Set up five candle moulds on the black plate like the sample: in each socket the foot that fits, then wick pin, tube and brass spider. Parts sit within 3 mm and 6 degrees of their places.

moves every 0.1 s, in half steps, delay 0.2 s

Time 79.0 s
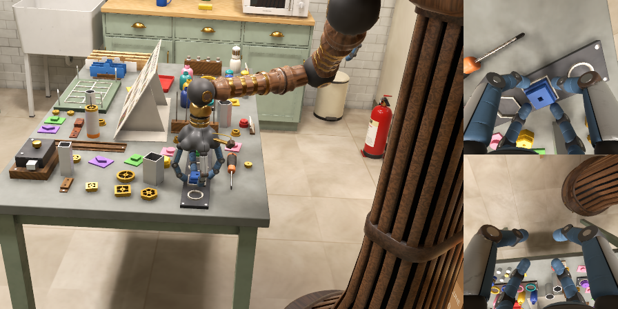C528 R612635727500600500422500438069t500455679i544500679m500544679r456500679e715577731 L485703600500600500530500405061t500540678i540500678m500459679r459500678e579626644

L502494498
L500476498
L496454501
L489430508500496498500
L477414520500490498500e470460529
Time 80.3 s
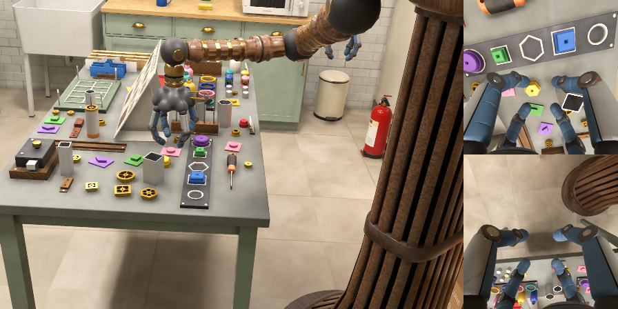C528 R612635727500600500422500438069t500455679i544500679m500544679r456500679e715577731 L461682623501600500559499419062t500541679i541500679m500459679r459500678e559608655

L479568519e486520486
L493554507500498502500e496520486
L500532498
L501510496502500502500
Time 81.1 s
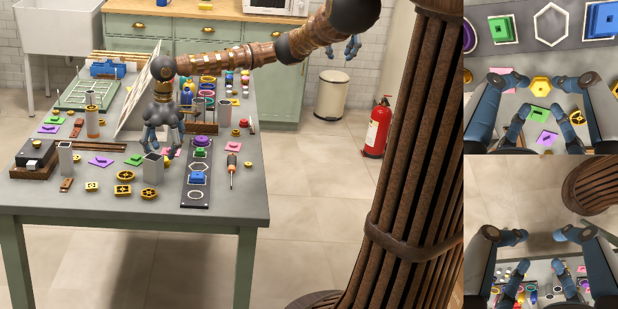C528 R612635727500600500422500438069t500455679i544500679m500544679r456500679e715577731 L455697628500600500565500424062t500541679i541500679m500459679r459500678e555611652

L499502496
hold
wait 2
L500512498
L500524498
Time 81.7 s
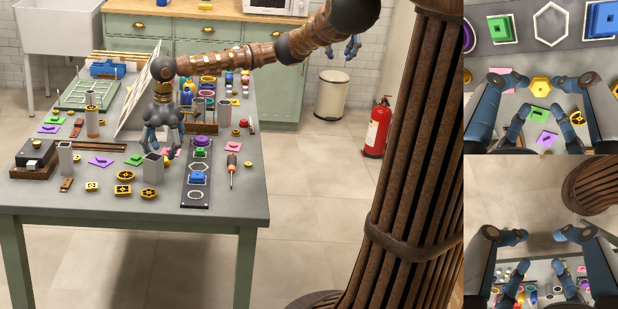C528 R612635727500600500422500438069t500455679i544500679m500544679r456500679e715577731 L455697628500600500565500424062t500541679i541500679m500459679r459500678e555611652

L499532496
L500532498
L500526498
L500518498
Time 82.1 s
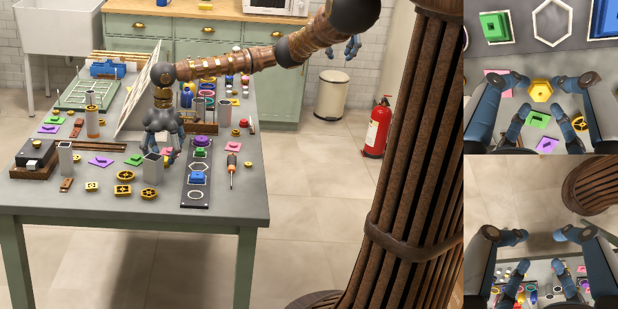C528 R612635727500600500422500438069t500455679i544500679m500544679r456500679e715577731 L455703628500600500565500424062t500541679i541500679m500459679r459500678e555614650

hold
L499502496
hold
hold
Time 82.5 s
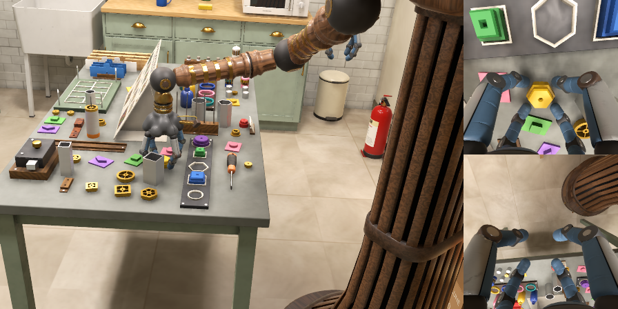C528 R612635727500600500422500438069t500455679i544500679m500544679r456500679e715577731 L455706628500600500565500424062t500541679i541500679m500459679r459500678e555616649

Lt500496500i496500500m500503500r502500501
Lt500491500i491500500m500509500r507500501
Lt500488500i488500500m500512500r511500501
Lt500494500i494500500m500506500r507500500
Lt500499499i499500499m500501499r507500499
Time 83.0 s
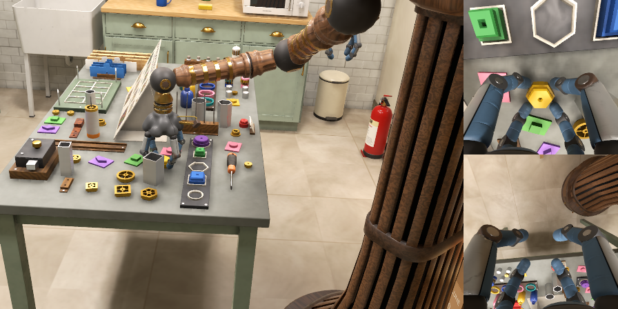C528 R612635727500600500422500438069t500455679i544500679m500544679r456500679e715577731 L455706628500600500565500424047t500533680i534500680m500466680r466500680e555616649

L500500498t500493497i490500496m500510496r509500496
Lt500487494i482500492m500518492r516500492
Lt500483493i476500489m500524489r522500489
L500494498
L501474496500498500500t500485493i477501489e500484510
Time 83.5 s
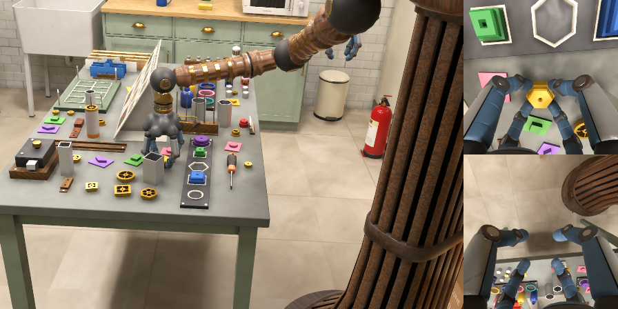C528 R612635727500600500422500438069t500455679i544500679m500544679r456500679e715577731 L455706628500600500565500424045t500532679i533499679m500466679r467500679e555616649

L505452495500494500500e503474518
L511436494500484500500e507466521
L517430493500472500500e512460525
L523442492500466500500e513462522
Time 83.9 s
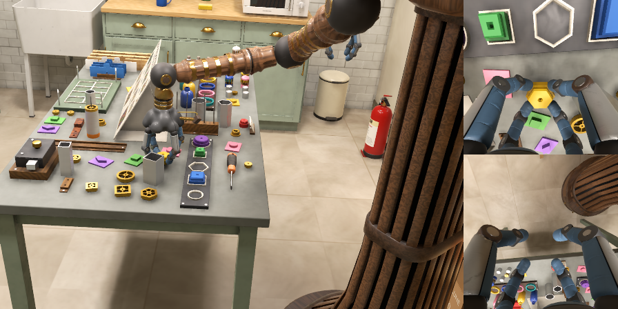C528 R612635727500600500422500438069t500455679i544500679m500544679r456500679e715577731 L456699628500600500568500426045t500531679i533499679m500467679r468500679e556611653

L525462490500464498500e513468518
L523476490500462498500e510472515
L523484490500462498500i477502489r521499490e512476512
L523490492500464500500e514476512
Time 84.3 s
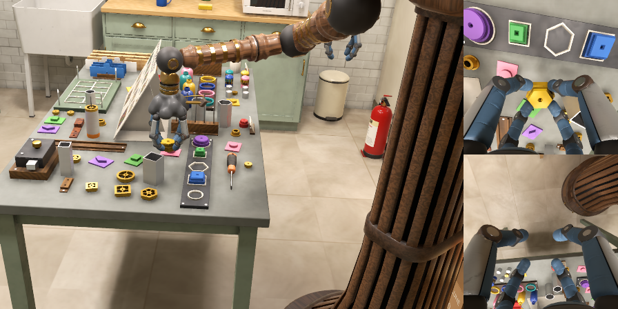C528 R612635727500600500422500438069t500455679i544500679m500544679r456500679e715577731 L461688627500600500585500447045t500531679i533499679m500467679r468500679e560603657

L523494492500464500500e516480510
L523494490500462500500
L525496490500462498500
L525500492500462498500
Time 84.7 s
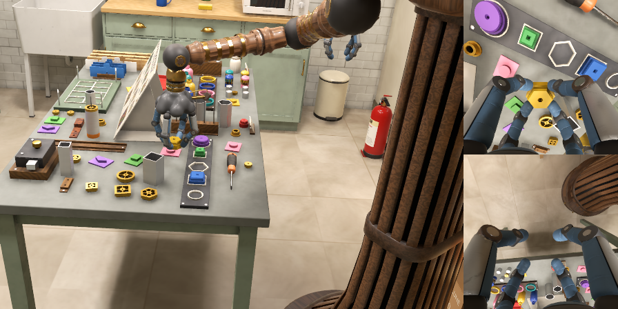C528 R612635727500600500422500438069t500455679i544500679m500544679r456500679e715577731 L467686626499600500597501476045t500531679i533499679m500467679r468500679e564599659

L523502492500464500500
L523502490500464500500
L523502492500462498500e509480509
L525502492500462498500e510474511
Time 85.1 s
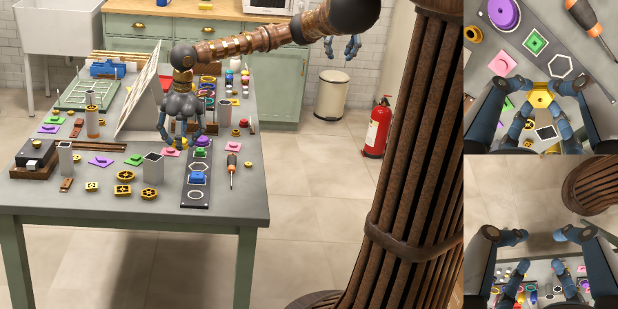C528 R612635727500600500422500438069t500455679i544500679m500544679r456500679e715577731 L471686624500600500600500501045t500531679i533499679m500467679r468500679e567596661

L525504490500464500500i477503489r520498490
L523504490500464500500
L523506490500462500500
L523506492500462500500
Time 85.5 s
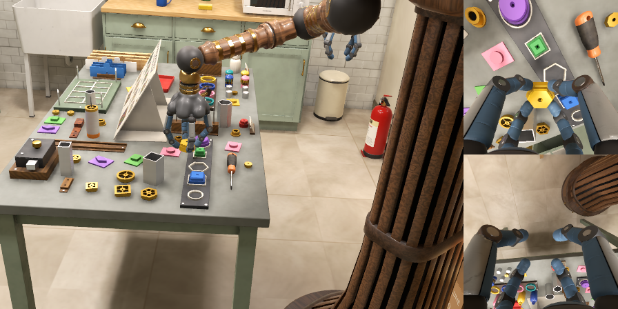C528 R612635727500600500422500438069t500455679i544500679m500544679r456500679e715577731 L477687623500600500596500529045t500531679i533500679m501467679r468500679e570591663

L523508492500462498500
L523510490500464498500
L523514490500466500500e507484505
L517522493500472500500
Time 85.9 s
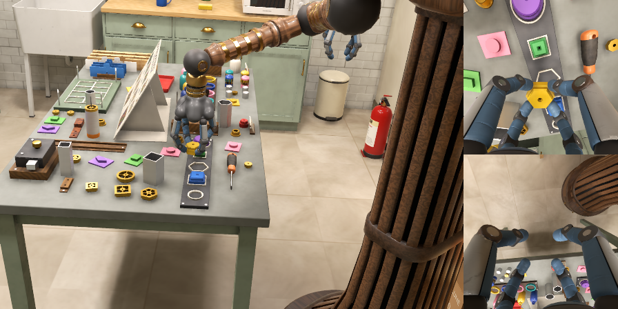C528 R612635727500600500422500438069t500455679i544500679m500544679r456500679e715577731 L483689622500600500581500559045t500531679i533500679m501467679r468500679e572588664

L513526494500482500500
L505516495500492500500
hold
Lm498523489
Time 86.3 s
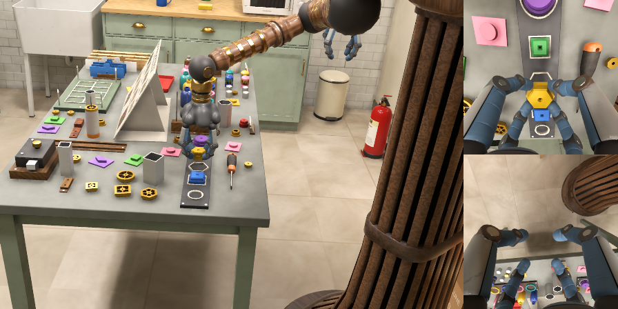C528 R612635727500600500422500438069t500455679i544500679m500544679r456500679e715577731 L486694621500600500571500570045t500531679i533500679m501467679r468500679e573588664

L499500496500500500500
L499502496
L500514498
L500528498
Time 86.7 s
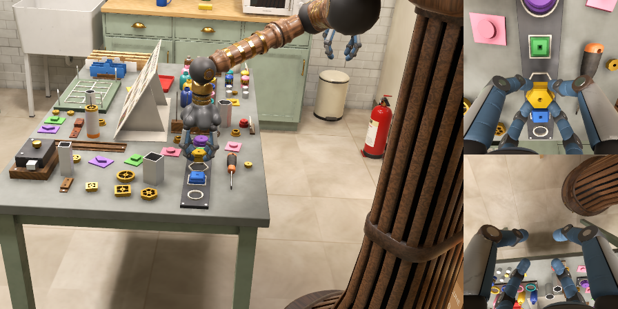C528 R612635727500600500422500438069t500455679i544500679m500544679r456500679e715577731 L486694621500600500571500570045t500531679i533500679m501467679r468500679e573588664

L500532498
L499528496
L500520498
L500512498
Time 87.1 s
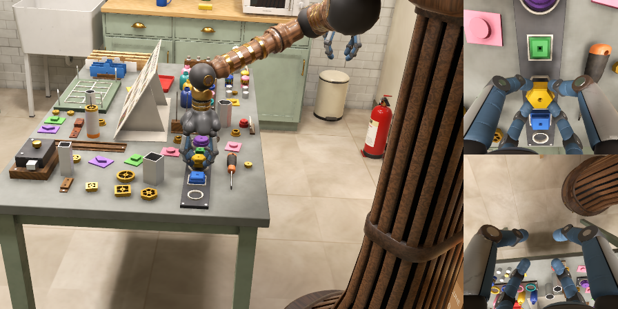C528 R612635727500600500422500438069t500455679i544500679m500544679r456500679e715577731 L486701621500600500571500570045t500531679i533500679m501467679r468500679e572592663

L499508496
L499508496
hold
hold
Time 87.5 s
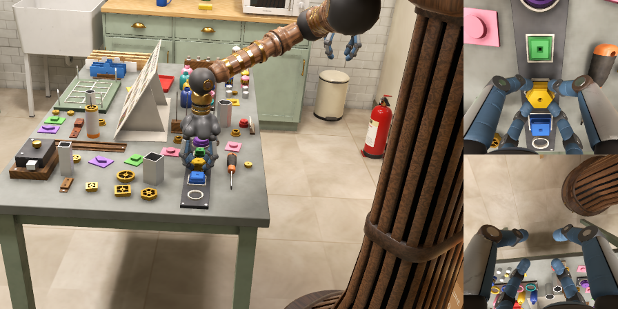C528 R612635727500600500422500438069t500455679i544500679m500544679r456500679e715577731 L485702621500600500571500570045t500531679i532500679m500467679r468500679e572593662

Lt500492497i488501496m499512496r510499496
L499500496t500501500i499500500m500501500r501500500
L499498496i501500500m500499500r499500500
L499498496t500501500i501500500m500498500r499500500
L499488496t500501499i502500499m500498499r498499499
L500476498t500502499i502500499m500498499r498499499
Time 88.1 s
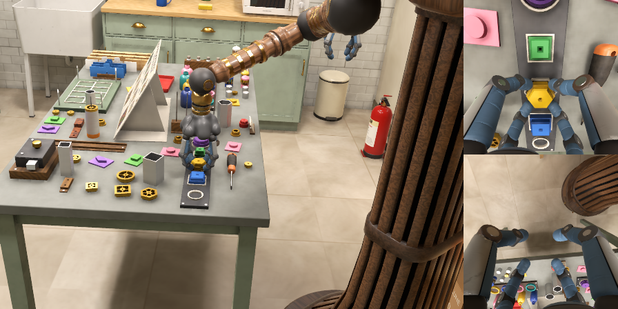C528 R612635727500600500422500438069t500455679i544500679m500544679r456500679e715577731 L485702621500600500571500570049t500533680i535500680m500465680r466501680e572593662

L502462498t500507499i506500499m500494499r494500499e501472508
L502456498t500506500m500496500r495500500
L500470498i503500500
hold
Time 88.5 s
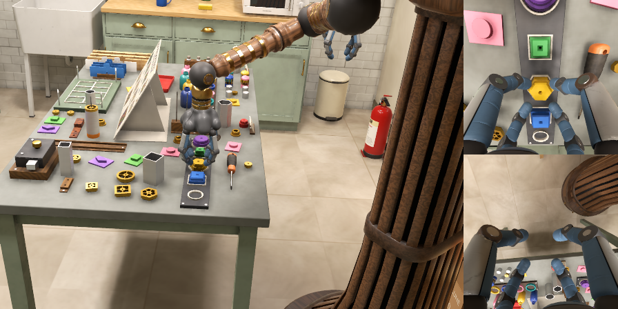C528 R612635727500600500422500438069t500455679i544500679m500544679r456500679e715577731 L486695621500600500571500570059t500539679i539499679m500460678r461500678e573588664

hold
hold
L502476512t500497500i498501500m500502500r502500500
L505450532t500492500i492501500m500508500r508500500
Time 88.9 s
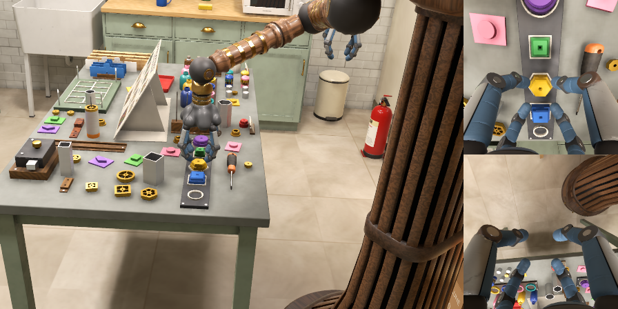C528 R612635727500600500422500438069t500455679i544500679m500544679r456500679e715577731 L485693621500600500571500570060t500540679i540499679m500460679r460500679e573587664

L511442559t500488500i488500500m500512500r512500500
L514446581t500488500i488500500m500512500r512500500
L514450595500498500500t500488500i488500500m500512500r512500500e542448508
L513452599t500497499i497500499m500503499r503500499e533450505
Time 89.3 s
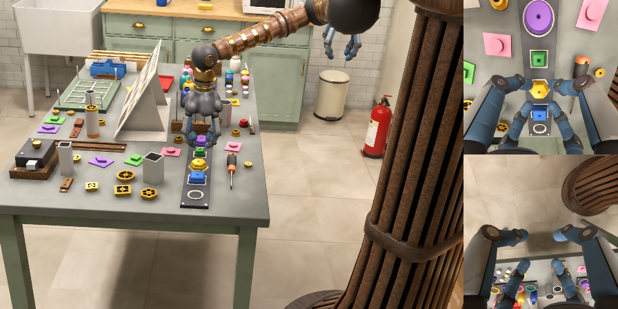C528 R612635727500600500422500438069t500455679i544500679m500544679r456500679e715577731 L487683634500600500571500570039t500528679i530500679m500470679r470500679e580578666

L513456599t500495498i492500497m500508497r508500497e535458503
L513456597t500498500i497500500m500503500r503500500e531462501
L513458597t500497501i497500501m500503501r503500501
L513458601t500498501i498500501m500502501r502500501
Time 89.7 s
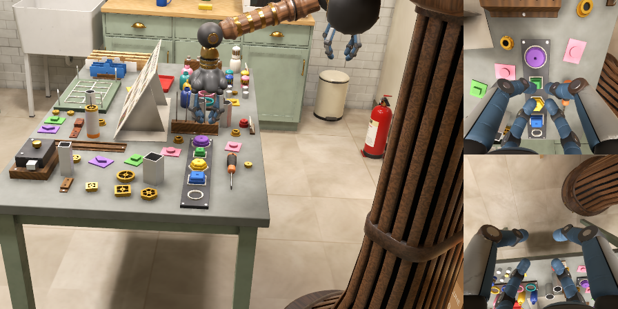C528 R612635727500600500422500438069t500455679i544500679m500544679r456500679e715577731 L490673656500600500570500571024t500521678i522500678m500478678r478500677e588568667

L515462601t500497499i495500498m500505498r505500498
L515464601t500491495i487500493m500513493r513500493e506482499
Re500504500 L513472601502498500500t500499499i498500499m500502499r502500499e500484500
L512484595t500496498i494500497m500506497r506500497e494496501
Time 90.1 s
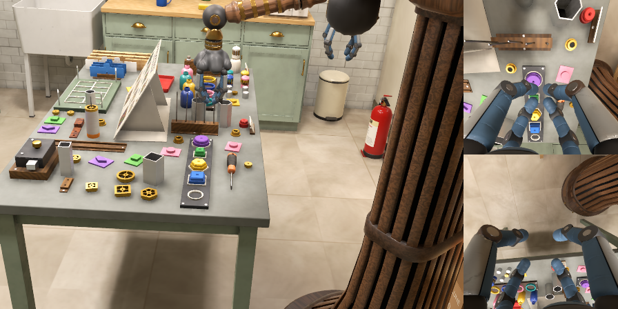C528 R612635727500600500422500438069t500455679i544500679m500544679r456500679e715576731 L493664679500600499570501571014t500517677i516500676m500483676r483500676e592563667

L510506569t500494497i491500495m500510495r509500495e490512501
L507518544t500490495i486500492m500514492r514500492e486512502
L502520516t500493496i489500494m500511494r510500494
Lt500507504i509499505m500492505r491500505
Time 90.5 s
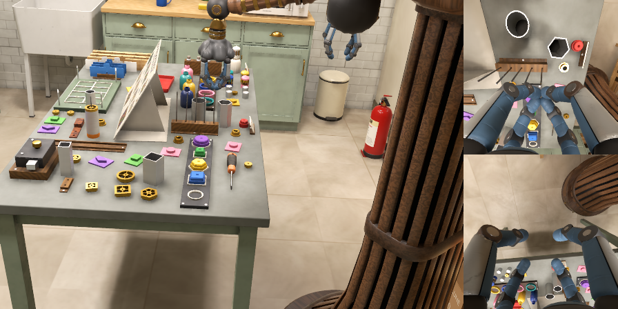C528 R612635727500600500422500438069t500455679i544500679m500544679r456500679e715577731 L495665696500600499570501572003t500512675i511501674m500489674r489500673e590564667

hold
hold
hold
Li501500501
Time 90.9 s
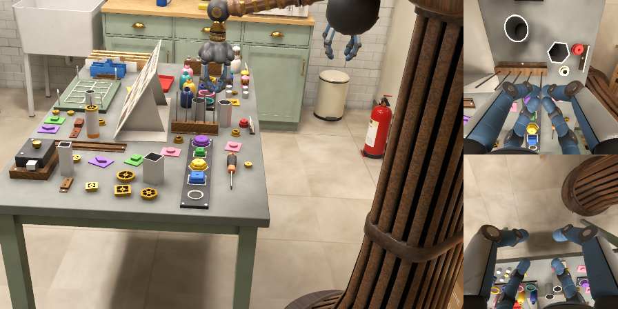C528 R612635727500600500422500438069t500455679i544500679m500544679r456500679e715577731 L495665697500600500570500572016t500519678i518500678m500482678r482500678e590564667

L500506498
L501516496
L501524496
L502528498
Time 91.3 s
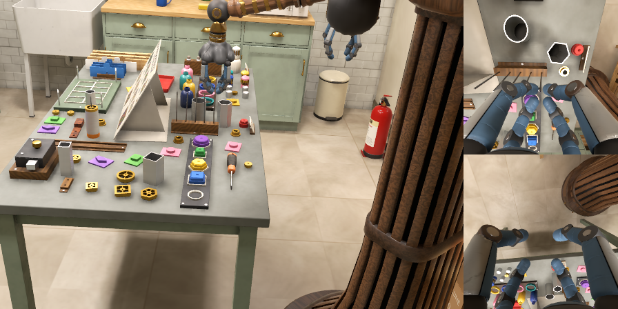C528 R612635727500600500422500438069t500455679i544500679m500544679r456500679e715577731 L495667697500600500570500572018t500519679i519500679m500482679r481500678e590565667

L500526498
L499520496
L499512496
hold
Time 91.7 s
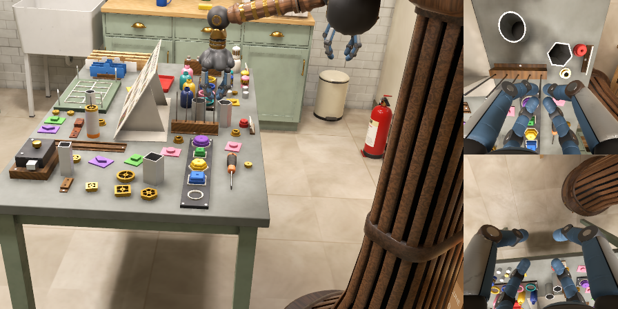C528 R612635727500600500422500438069t500455679i544500679m500544679r456500679e715577731 L495673697500600500570500572018t500519679i519500679m500482679r481500678e590569667

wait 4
L500498498
hold
hold
hold
Lt500495500i495500500m500504500r504500501
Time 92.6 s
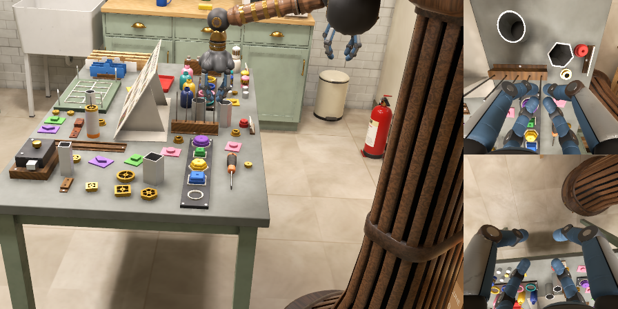C528 R612635727500600500422500438069t500455679i544500679m500544679r456500679e715577731 L495674697500600500570500572018t500519679i519500679m500482679r481500678e590569667

hold
Lt500495500i494500500m500505500r505500500
Lt500495500i494500500m500505500r506500500
Lt500495500i494500500m500505500r506500500
Lt500495500i494500499m500505500r506500500
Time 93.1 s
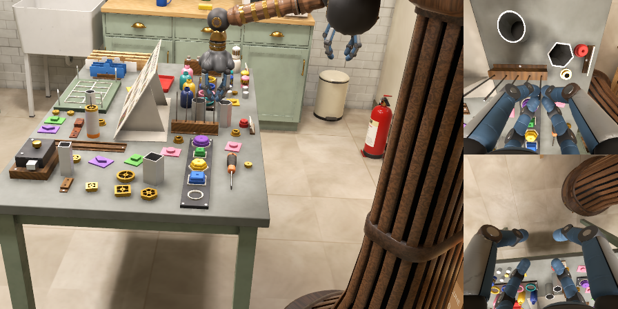C528 R612635727500600500422500438069t500455679i544500679m500544679r456500679e715577731 L495674697500600500570500572007t500513679i514500680m500486679r486500679e590569667

Lt500494500i493500499m500506500r507500499
Lt500497498i495500497m500504498r505500497
L499488496t500493496i490500494m500510494r511500494
L500472498t500489492i483500489m500517489r517500489
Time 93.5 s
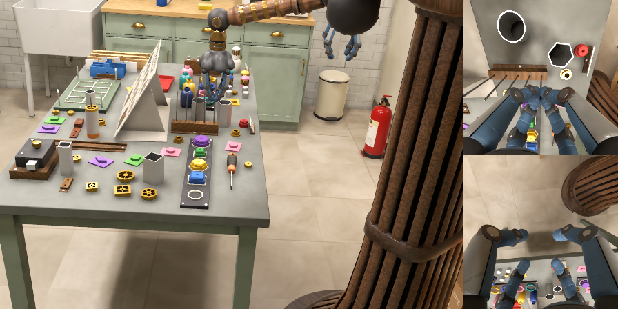C528 R612635727500600500422500438069t500455679i544500679m500544679r456500679e715577731 L495674697500600500570500572001t500509680i510500680m500489681r489500680e590569667

L500458498t500485491i477500486m500522486r523500486e498476502
L499452496e500470502
L497450482e500470502
L494450458
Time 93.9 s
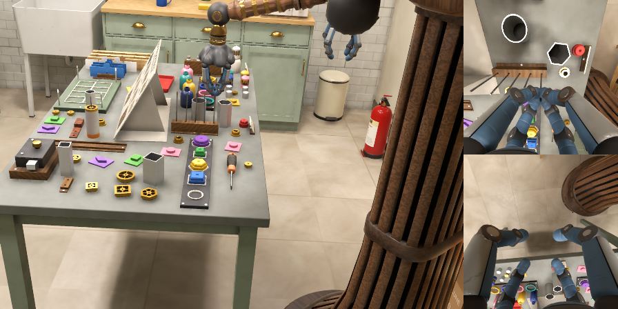C528 R612635727500600500422500438069t500455679i544500679m500544679r456500679e715577731 L495666697500600500570500572000t500508679i508499679m501491679r491500679e591564667

L488458431
L480472410
L479486398e490494501
L480492396e482496503
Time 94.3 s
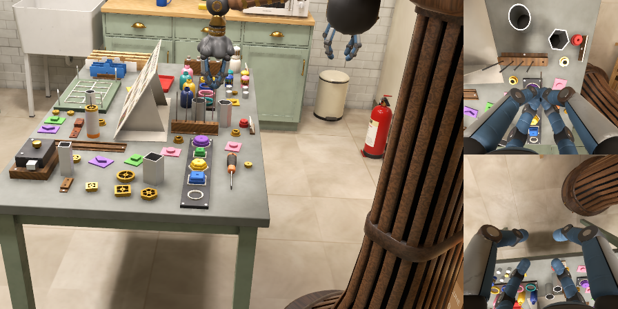C528 R612635727500600500422500438069t500455679i544500679m500544679r456500679e715577731 L493657684500600501570500572000t500508679i508499679m501491679r491500680e592559667

L480496396498502500500e480498503
L480502396e478504503
L480504398e472506504
L479510400
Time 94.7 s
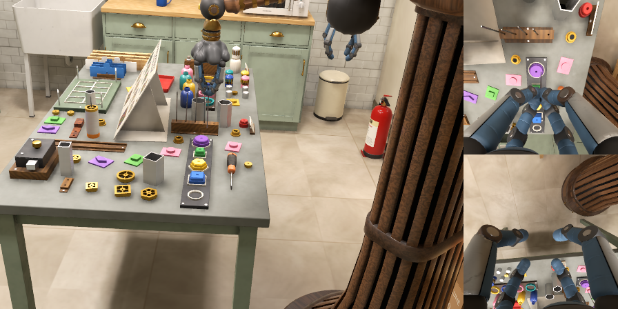C528 R612635727500600500422500438069t500455679i544500679m500544679r456500679e715577731 L489657661500600501570500571000t500508679i508499679m501491679r491500680e589558667

L483518416
L489526443
L495526468
L498512486
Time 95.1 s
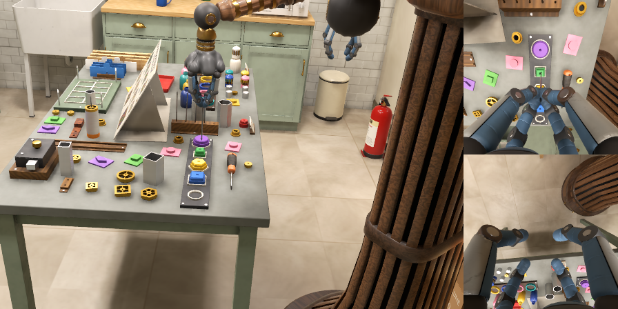C528 R612635727500600500422500438069t500455679i544500679m500544679r456500679e715577731 L486660644500600500570500571000t500508679i508499679m501491679r491500680e583561668

hold
L500498498500502500500
hold
Li478501485m499521486r522499485
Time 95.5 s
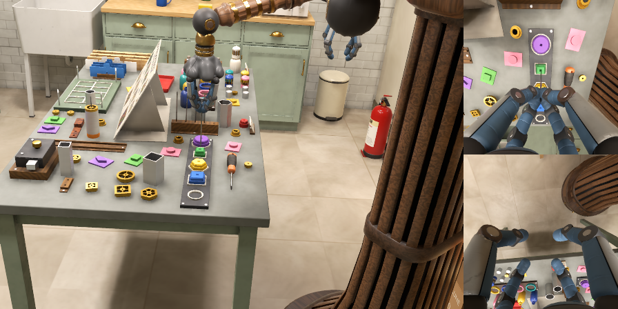C528 R612635727500600500422500438069t500455679i544500679m500544679r456500679e715577731 L486662643500600500571500571000t500508679i508499679m501491679r491500680e582562668

L497504496
L497510496
L497516496
L498516498
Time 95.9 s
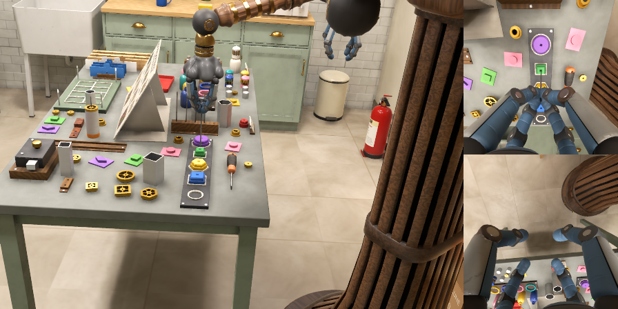C528 R612635727500600500422500438069t500455679i544500679m500544679r456500679e715577731 L485663643500600500571500570000t500508679i508500679m500491679r490500679e582563668

L500516498
L502514498
L502516498
L502516498e494504499
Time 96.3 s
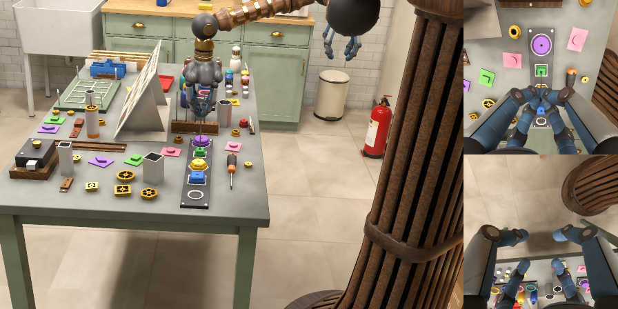C528 R612635727500600500422500438069t500455679i544500679m500544679r456500679e715577731 L485667643500600500571500570000t500508679i508500679m500491679r490500679e581566668

L501516496
L499516496
L499514496
L500506498
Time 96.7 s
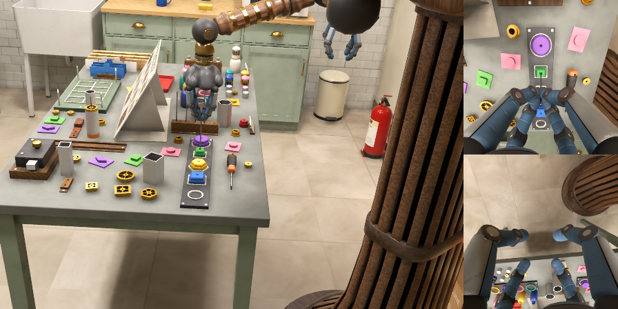C528 R612635727500600500422500438069t500455679i544500679m500544679r456500679e715577731 L485671643500600500571500570000t500508679i508500679m500491679r490500679e581567668

hold
hold
hold
L499500496t500493496i489500493m499511494r512499493
L499498496t500501500i499500500m500501500r501500500
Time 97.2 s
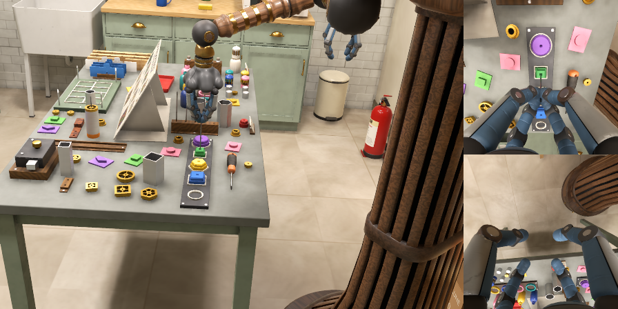C528 R612635727500600500422500438069t500455679i544500679m500544679r456500679e715577731 L485671643500600500571500570000t500508679i508500679m500491679r490500679e581568668

Li501500500m500499500r499500500
L500494498t500501500i501500500m500499500r499500500
L500474498t500501499i502500499m500498499r498500499
L495450495t500502499i502500499m500498499r498500499
L482426491500504500500t500509499i510500499m500491499r492500499
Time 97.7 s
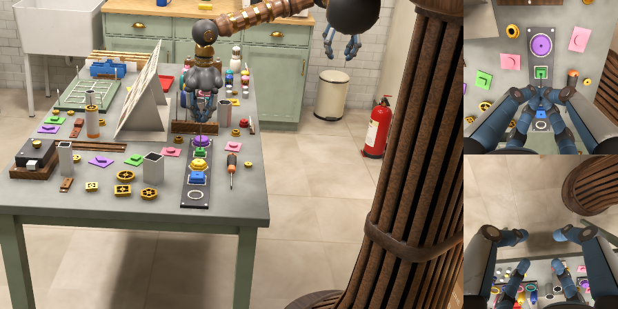C528 R612635727500600500422500438069t500455679i544500679m500544679r456500679e715577731 L485669643500600500571500570003t500511679i510500679m500488679r488500680e581566668

L463414485500508498500t500513500i514500500m500487500r487500500e468454505
L440426477500512498500t500517500i518500500m500483500r484500500e438462503
L417448470500514500500t500515501i516500501m500485501r485500501e417480500
L402476466500518500500e404500496
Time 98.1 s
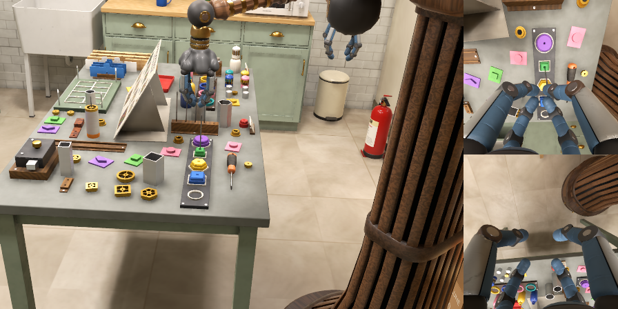C528 R612635727500600500422500438069t500455679i544500679m500544679r456500679e715577731 L478653640500600500575500566027t500524678i522500678m500477678r477500679e574558668

L398498465500520500500r494500500e393510490
L399512463500520500500t500501500
L402518464500520500500
L402524464500520502500e399530473
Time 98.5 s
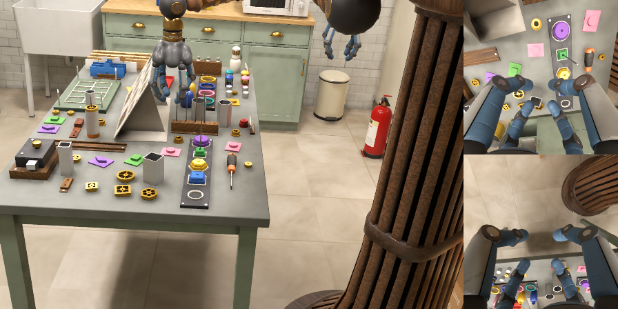C528 R612635727500600500422500438069t500455679i544500679m500544679r456500679e715577731 L456651633501600500584500555046t500533679i533500679m500467679r467500679e552559666

L402526464502520502500e402528468
L402528464502520502500e401526462
L400530465502518502500e407528457
L400528465502518502500e408528451
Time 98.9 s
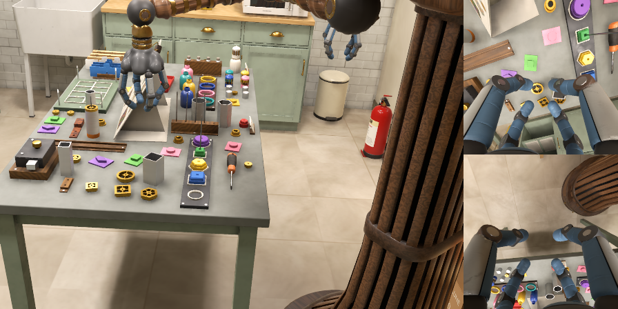C528 R612635727500600500422500438069t500455679i544500679m500544679r456500679e715577731 L432657625501600500592499540046t500533679i533500679m500467679r467500679e530565659

L402530464500520502500e411528447
L402528466501520504500e410528441
L402530466503520504500e413526434
L402532466503520504500e410526425
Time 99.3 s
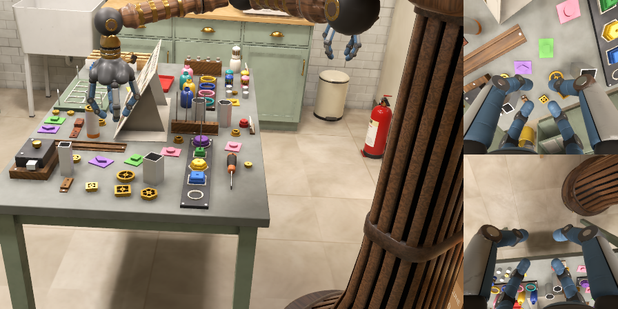C528 R612635727500600500422500438069t500455679i544500679m500544679r456500679e716577731 L410664617501600499597499526046t500533679i533500679m500467679r467500679e510570646

L404532466502518502500
L406534468502518502500
L413538471503518504500
L434538478503514504500
